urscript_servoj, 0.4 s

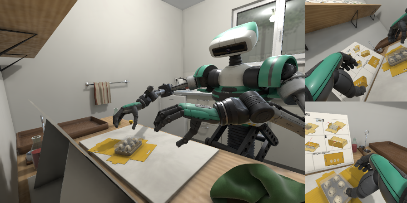R joints 79 43 -74 94 29 -49 97, 693 -115 952, 41 47 -78, 89 -39 24, 64, tips 15 8 125, 21 88 126, 4 86 126, -12 86 122, -27 88 109. L joints 43 39 -17 94 79 -43 -30, 658 190 1002, 52 -40 -75, -58 49 -66, 60, tips 15 -9 124, 21 -84 125, 4 -84 125, -12 -85 122, -27 -86 109. Torso joints 218. Base. Camera 877 510 1162, -46 -87 -16, -88 48 -5
servoj([1.3719, 0.7554, -1.2834, 1.6328, 0.5028, -0.8515, 1.6942]) # right
rq_move(85) # right
set_thumb([0.015, 0.008, 0.125]) # right
set_index([0.021, 0.088, 0.126]) # right
set_middle([0.004, 0.086, 0.126]) # right
set_ring([-0.012, 0.086, 0.122]) # right
set_little([-0.027, 0.088, 0.109]) # right
servoj([0.7524, 0.6869, -0.2932, 1.6425, 1.3794, -0.7492, -0.5279]) # left
rq_move(95) # left
set_thumb([0.015, -0.009, 0.124]) # left
set_index([0.021, -0.084, 0.125]) # left
set_middle([0.004, -0.084, 0.125]) # left
set_ring([-0.012, -0.085, 0.122]) # left
set_little([-0.027, -0.086, 0.109]) # left
set_torso([0.218])
set_base([0.000, 0.000, 0.0000])

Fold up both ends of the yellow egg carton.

servoj([1.4856, 0.8569, -1.4471, 1.5108, 0.9365, -0.3773, 1.0738]) # right
rq_move(95) # right
set_thumb([0.015, 0.010, 0.125]) # right
set_index([0.021, 0.086, 0.125]) # right
set_middle([0.004, 0.083, 0.126]) # right
set_ring([-0.012, 0.085, 0.122]) # right
set_little([-0.027, 0.087, 0.109]) # right
servoj([0.8864, 0.4677, -0.4678, 1.4574, 1.1674, -0.6387, -0.5128]) # left
rq_move(94) # left
set_thumb([0.015, -0.010, 0.124]) # left
set_little([-0.027, -0.087, 0.109]) # left
set_torso([0.219])
set_base([0.000, 0.000, -0.0001])
